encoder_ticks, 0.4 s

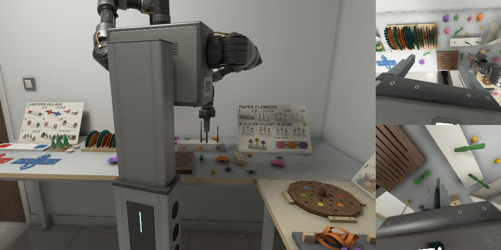R joints 91 9 -114 113 -67 -8 112, 410 -86 154, 0 -1 -100, 99 -17 0, 9. L joints 147 25 -124 104 -73 48 161, 471 227 544, 0 0 -100, 0 -100 0, 110. Torso joints 853. Base. Camera -741 -369 474, 92 32 -24, 32 -95 -1
3084,2156,746,3338,1281,1955,3321,9,3725,2328,634,3233,1221,2590,3879,110,853,0,0,2048

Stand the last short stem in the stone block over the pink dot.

3067,2007,774,3093,1272,2034,3281,6,3724,2328,634,3234,1221,2589,3880,110,854,0,0,2048
